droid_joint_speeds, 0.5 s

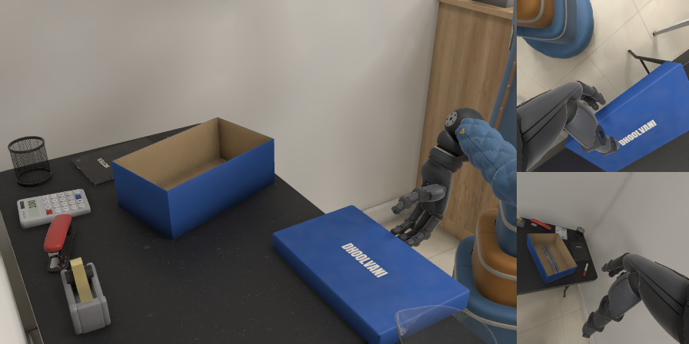R joints 120 18 -80 95 -102 97 -104, 511 -23 482, 0 0 -100, 100 0 0, 96, tips 17 -13 122, 29 106 123, 6 107 125, -18 107 121. L joints 17 52 -62 135 2 -104 -69, 325 332 58, 67 67 -33, 24 24 94, 71, tips 17 -3 124, 28 -91 124, 6 -91 125, -16 -90 121. Torso joints 353. Camera 338 1278 685, 24 -84 -49, -96 -26 -2

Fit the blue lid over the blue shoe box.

[0.00, 0.00, 0.00, 0.00, 0.00, 0.00, 0.00, 0.00, 0.000, 0.000, 0.000, 0.000, 0.000, 0.000, 0.000, 0.000, 0.000, 0.000, 0.000, 0.000, -0.06, -0.21, -0.24, -0.33, -0.52, 0.00, 0.11, 0.26, 0.000, 0.000, 0.000, 0.000, 0.000, 0.000, 0.000, 0.000, 0.000, 0.000, 0.000, 0.000, 0.000]
